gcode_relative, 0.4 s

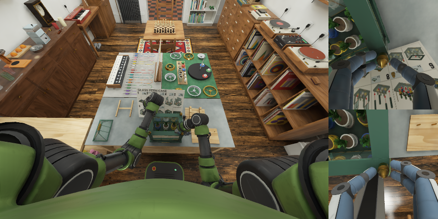R 363 -116 212, 0 -3 -100, 7 -100 3, 26, tips 0 -22 145, 12 21 147, -12 21 147. L 517 130 213, -1 -3 -100, 43 90 -3, 26, tips 0 22 146, 12 -21 147, -12 -20 146. Base. Camera 100 2 986, 51 3 -86, 5 -100 0

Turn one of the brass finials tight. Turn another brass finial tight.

T1 G91 G1 X-0.6 Y0.4 Z0.7 A0.3 B-0.1 C0.3 S25.8
T2 G91 G1 X-0.5 Y0.5 Z-0.4 A0.3 B-0.1 C0.2 S25.9
